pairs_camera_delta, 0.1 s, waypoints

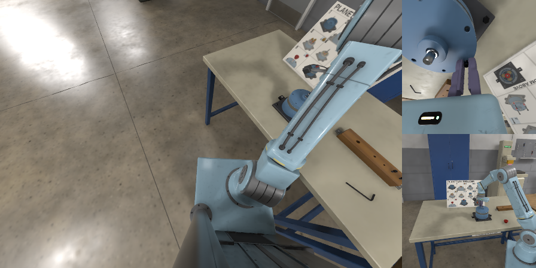R 520 -192 612, 0 43 91, 29 -87 41, 9. Camera 1429, 0 -43 -90

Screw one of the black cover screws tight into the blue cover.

position x=+2 y=+3 z=+3 rotation rx=+0.0 ry=+17.8 rz=+38.3 grip=-8
